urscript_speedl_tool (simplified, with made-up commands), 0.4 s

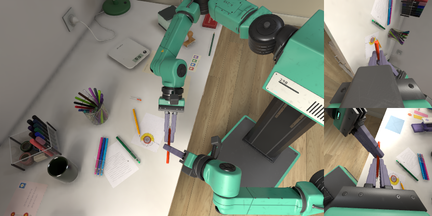R -10 682 293, -9 71 -70, -99 -4 9, 8. L -13 693 262, -64 52 56, -61 -79 3, 8. Camera 800, -4 86 52, 100 5 0

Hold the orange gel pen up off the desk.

right: speedl(in_tool([0.000, 0.000, 0.000, -0.01, 0.00, -0.01]), a=5)
right: rq_move(186)
left: speedl(in_tool([0.000, 0.000, 0.000, 0.00, 0.00, 0.00]), a=5)
left: rq_move(255)
